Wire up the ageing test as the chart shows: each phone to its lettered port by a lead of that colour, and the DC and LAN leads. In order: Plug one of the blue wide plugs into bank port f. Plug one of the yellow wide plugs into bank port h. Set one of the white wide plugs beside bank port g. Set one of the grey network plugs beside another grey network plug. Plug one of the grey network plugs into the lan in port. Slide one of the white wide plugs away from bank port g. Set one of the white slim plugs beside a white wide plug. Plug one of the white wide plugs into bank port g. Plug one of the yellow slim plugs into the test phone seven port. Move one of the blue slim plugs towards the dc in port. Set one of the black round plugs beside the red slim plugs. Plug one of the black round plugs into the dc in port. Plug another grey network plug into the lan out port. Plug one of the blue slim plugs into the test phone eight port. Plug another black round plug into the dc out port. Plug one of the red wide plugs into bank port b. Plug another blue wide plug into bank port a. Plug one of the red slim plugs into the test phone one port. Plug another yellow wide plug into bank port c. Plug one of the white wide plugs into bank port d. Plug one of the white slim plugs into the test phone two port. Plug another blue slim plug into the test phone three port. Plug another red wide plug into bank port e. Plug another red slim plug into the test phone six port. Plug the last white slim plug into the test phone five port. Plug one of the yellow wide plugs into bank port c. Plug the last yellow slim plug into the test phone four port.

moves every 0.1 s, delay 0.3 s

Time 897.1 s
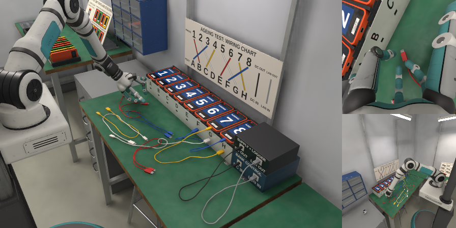C535 R463703585567575503426567497032t500476647i612464630m514519647r486519647l387463629e406573526

R499506498t500503499m498498499r502498499
R498503498t500506498i498501502m497496498r504495498l504501504
R499501499t500502500i502499498m498498500r502498500l500500499
R499501499i502499498m500499500r501499500l500500499
R499501499t500503499i500499500m498497499r502498499l502501501
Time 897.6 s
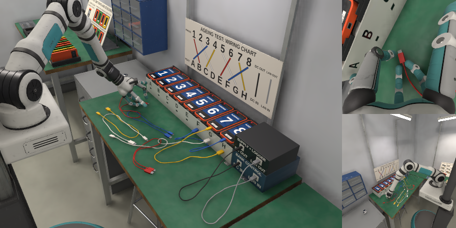C535 R464709585567574504426567496030t500477646i611464631m513518646r486518647l387463629e407577528

Rt500505498i495501504r502497499l504501504
R498501499t500506497i493502506m497497498r503497498l505502504
R498501499t500502499i494502505m498499499r501499499l506502505
R498501498t500502499i494502505m498498499r502498499l506502505
R498501498t500500501i494502505m500501501r500500501l506502504
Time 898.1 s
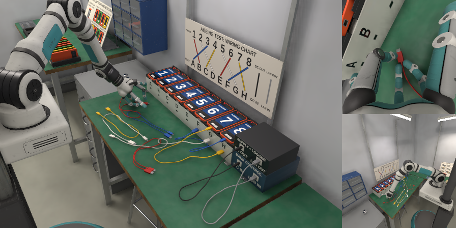C535 R463710585567574504426567496020t500481645i611464631m511514645r489514645l390464631e407578528

R498501498t500501500m499500500r501500500l506502504
R498502499t500500501i498501502m500501501l506502504
R498502499t500502499m499500500r501500500l507502504
R498502498t500502499r501500500l507502504
Rt500501500m499503502r500502502l507502504
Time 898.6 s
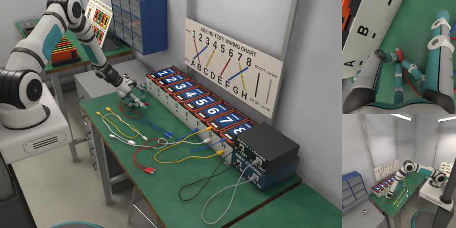C535 R462711585567574504426567496012t500485644i601467639m509510643r491510644l400467639e406579529

Rt500501500m499502501r501502501
Rt500502500i501500499m499502501r502502501l503501502
Rt500502499m498501500r502501500l502501501
Rt500502499
Rr502501500
